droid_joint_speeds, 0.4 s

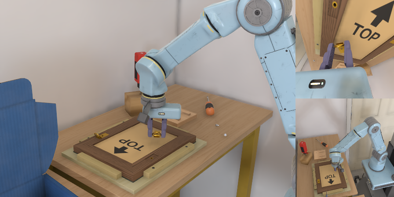R joints -20 19 -11 111 -11 57 45, 494 81 64, 1 -1 -100, 81 58 0, 26. Torso joints 420. Camera -101 826 543, 59 -72 -37, -77 -64 2

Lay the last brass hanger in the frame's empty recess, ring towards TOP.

[-0.55, 0.02, -0.20, 0.10, 0.13, -0.11, 1.58, 0.70, 0.000]
